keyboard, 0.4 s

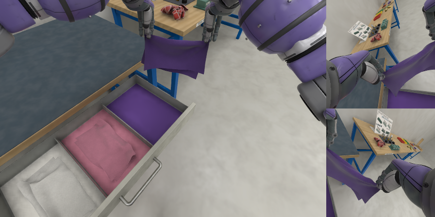R 149 273 493, 0 100 0, 9 0 100, 0, tips 16 43 123, 22 53 126, 3 50 125, -12 47 122. L -53 272 515, 0 100 0, -16 0 -99, 0, tips 18 -44 122, 22 -58 125, 4 -54 123, -13 -52 122. Base. Head 6 54. Camera 1278, 0 81 58, 100 0 0

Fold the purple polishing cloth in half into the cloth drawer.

-
